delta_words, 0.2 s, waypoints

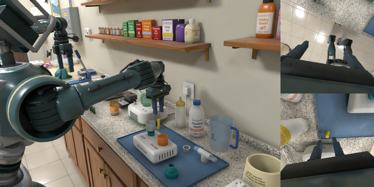R 60 446 1041, 0 100 -2, -75 -1 -66, 31. L -379 230 1133, 0 100 0, 65 0 -76, 110. Base. Camera 547, -2 32 95, 100 6 0

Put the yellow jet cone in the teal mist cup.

R right 1 down 6 near 1 tipaway 0 L right 0 B500500500
